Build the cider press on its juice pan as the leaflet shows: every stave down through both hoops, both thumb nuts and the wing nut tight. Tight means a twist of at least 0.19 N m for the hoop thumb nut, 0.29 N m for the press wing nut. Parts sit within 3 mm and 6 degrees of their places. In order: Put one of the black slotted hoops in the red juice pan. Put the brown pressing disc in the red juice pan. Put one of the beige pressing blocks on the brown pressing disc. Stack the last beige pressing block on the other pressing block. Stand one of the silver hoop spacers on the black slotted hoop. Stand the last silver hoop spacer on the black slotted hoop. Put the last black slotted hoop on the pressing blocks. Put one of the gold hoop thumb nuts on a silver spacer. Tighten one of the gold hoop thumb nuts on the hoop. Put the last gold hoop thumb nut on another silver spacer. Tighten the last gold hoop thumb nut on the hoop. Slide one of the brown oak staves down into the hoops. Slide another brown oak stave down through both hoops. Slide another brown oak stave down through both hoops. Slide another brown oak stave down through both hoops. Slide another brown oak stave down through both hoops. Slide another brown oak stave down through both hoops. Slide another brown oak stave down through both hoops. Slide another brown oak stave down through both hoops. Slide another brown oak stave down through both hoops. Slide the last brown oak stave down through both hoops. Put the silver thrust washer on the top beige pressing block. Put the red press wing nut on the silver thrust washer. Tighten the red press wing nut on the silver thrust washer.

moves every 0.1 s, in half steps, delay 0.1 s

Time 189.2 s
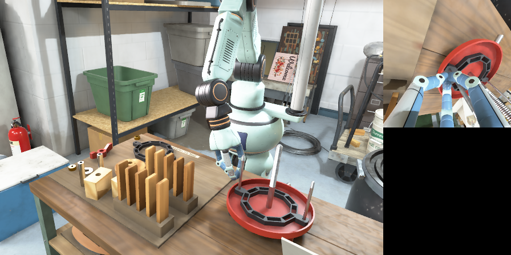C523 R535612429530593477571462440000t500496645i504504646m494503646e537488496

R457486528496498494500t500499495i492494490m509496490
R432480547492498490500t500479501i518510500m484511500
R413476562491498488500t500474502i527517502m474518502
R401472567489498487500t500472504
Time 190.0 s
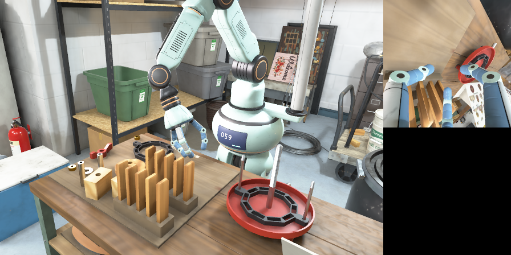C523 R497602452546582466565443450058t500463646i531519647m468519647e515489512

R384502548489498485500m500499500
R382508544487498487500t500501501
R380514540487498487500i499499500
R386524535489498487500
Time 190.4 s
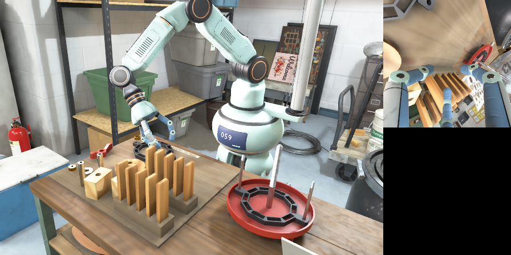C523 R474603460554574461560433456058t500463647i532519647m468519647e501498516

R396534531490498490500
R413542526494500492500
R431546519496500496500
R453544512
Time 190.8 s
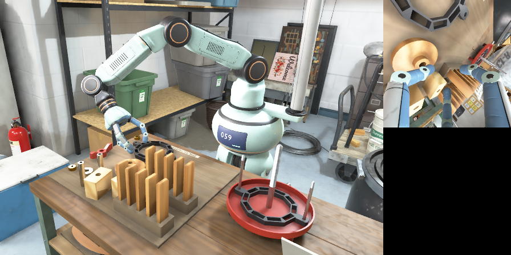C523 R452611467561567458555426461057t500464647i531518647m468518647e483524520

R470538507
R486520503
R496506500
hold
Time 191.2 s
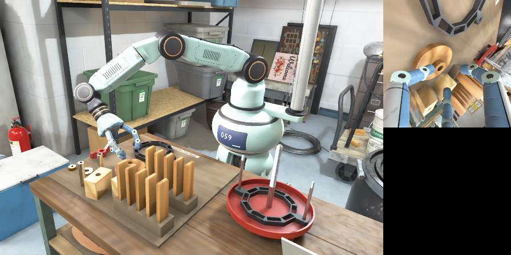C523 R447616468561567457555426461056t500464647i531518647m468518647e480531521

hold
Rt500510500i505502500m496502500
Rt500513502
Rt500523494
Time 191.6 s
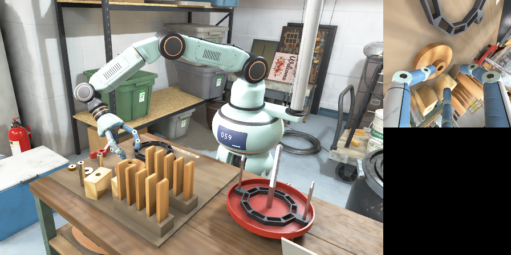C523 R447616468560567457555426461055t500472648i534519647m466520647e480531521

Rt500530484
Rt500529482
Rt500523482
Rt500518485
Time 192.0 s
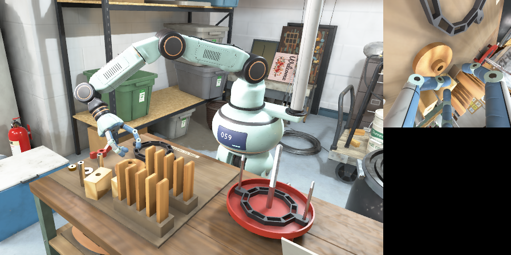C523 R447616468560567457555426461043t500506629i535520647m464520647e480531521

Rt500516486
Rt500514483
Rt500511483
hold
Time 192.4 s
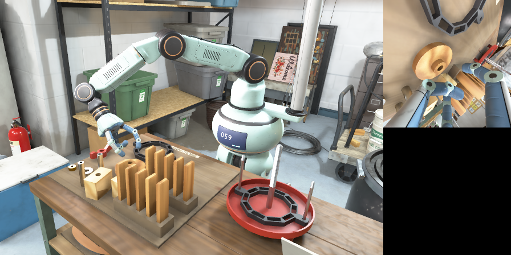C523 R447616468560567457555426461056t500526608i535520647m464520647e480531521

Rt500502493
R500504500t500500496
R498516496500500498500t500499496
R496530492t500499497
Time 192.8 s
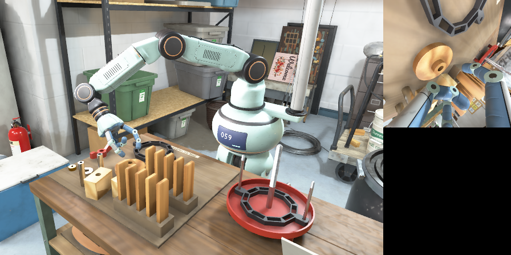C523 R447618467561567457554426461057t500528600i535520647m464520647e479533521

R498540494
R500542496
R500536498
R500530500
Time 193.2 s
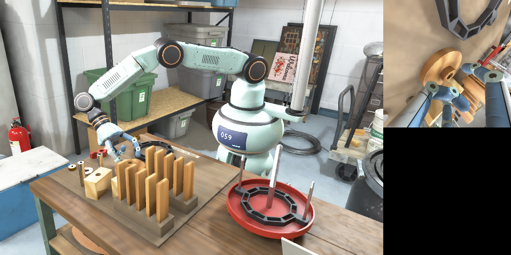C523 R447626466561567457554425461056t500527599i535520647m464520647e478540520

R500516500t500501501
R500506500
Rt500501502
hold
Rt500500502i491495500m509495500
Rt500500502i491495502m509495502
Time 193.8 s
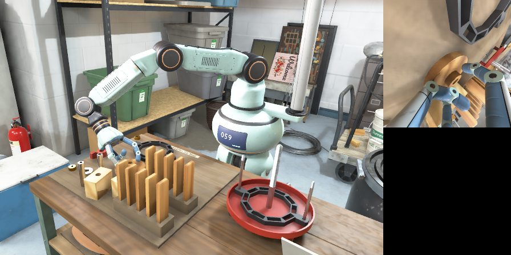C523 R447628466561567457554426461057t500528601i535520647m465520647e478542520

Ri491495502m509495502
Ri490495501m510494501
Ri488493499m512493499
Ri487492498m512492498
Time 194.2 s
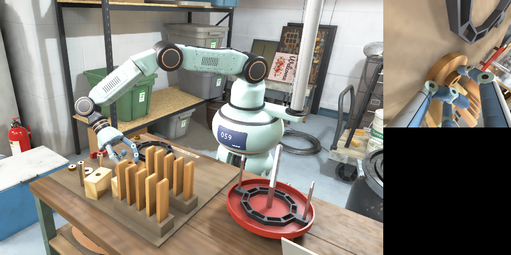C523 R447628466561567457554425461042t500528602i525515649m475516649e478541520

Ri487492496m510492497
Ri487493496
hold
hold
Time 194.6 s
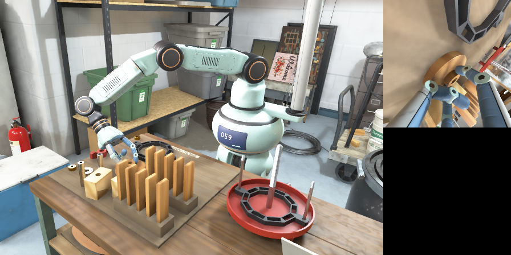C523 R447628466561566457554425461039t500528603i524513650m477514650e478541520

R500504498
R502502496
R502500496
R502498496
R502496496
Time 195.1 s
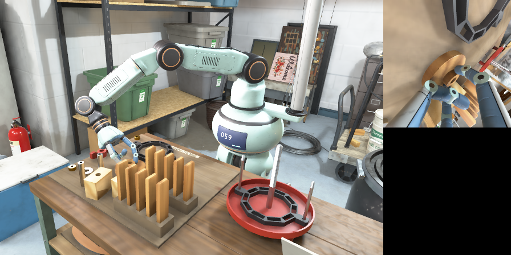C523 R447627466561566457554425461038t500528602i524511650m477512650e478541520

R500492498
R500486500
R500480500
R500476500
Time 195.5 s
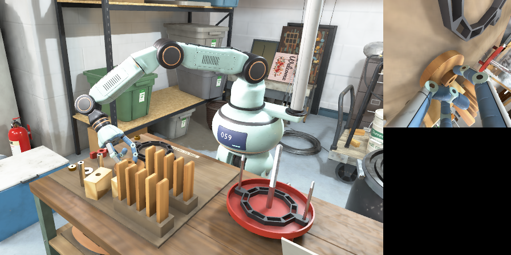C523 R448626466561567457554426461036t500528603i522509650m476509649e479539520

R500478500
R500488500
R500494500
hold
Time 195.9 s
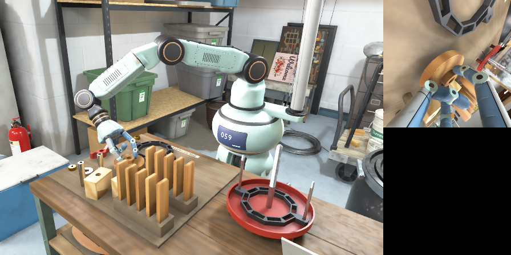C523 R448621466561567457554426461036t500528603i522509650m476509649e479536520

hold
R518488495500498500500
R541474490500494502500
R567456483500488504500
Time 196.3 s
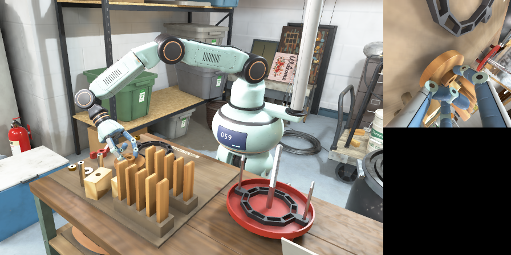C523 R450619465561567458555426462036t500528602i522509649m476508649e481530519

R585442478502484504500
R593436475502482502500
R597434475502480502500
R599432473502480502500
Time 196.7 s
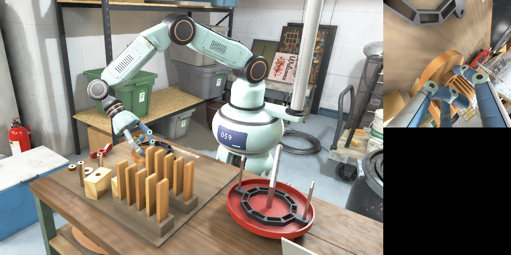C523 R469607460564569465561428468036t500528603i522508649m476508649e493510514

R602432471502480500500
R600434467502480500500
R598436463502480500500
R596438457502480500500
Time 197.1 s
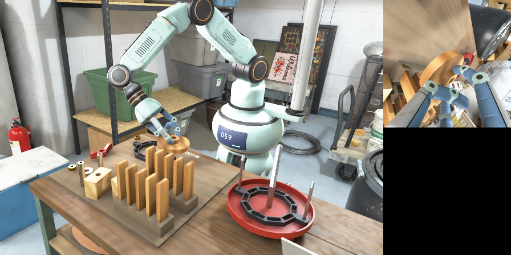C523 R492593454567571476567429477036t500528602i522508649m476508649e508496510

R597438449500480498500
R595440443500480498500
R591444440500478498500
R587446434500478496500
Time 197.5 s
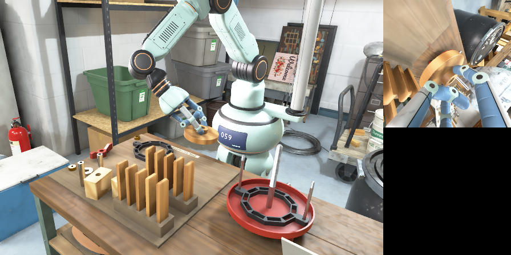C523 R513580444569571487570429486036t500528603i522508649m476508649e521489505

R586448428500480496500
R584450424500480496500
R584452424498482494500
R584458424498482494500
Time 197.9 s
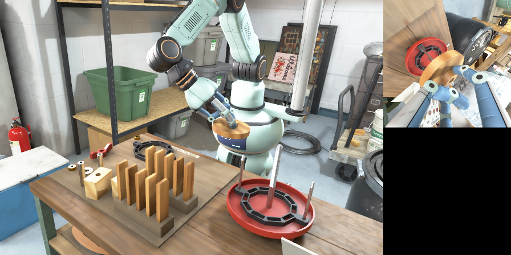C523 R533568428572569499569428497036t500528602i522508649m476508649e529491496

R582466426498482494500
R571490433498488496500
R559512447498494496500
R542522462
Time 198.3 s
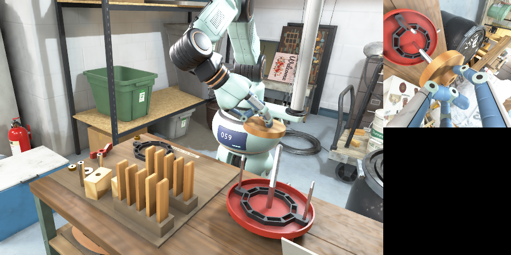C523 R548563415573568506567426505036t500528603i522508649m476508649e534497488

R525524475500500498500
R513514487
hold
hold
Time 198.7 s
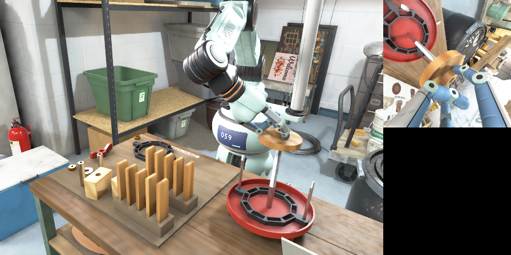C523 R555567409574567508566425506036t500528603i522508649m476508649e536502483

hold
hold
R504514504498500496500
R506526506496500494500
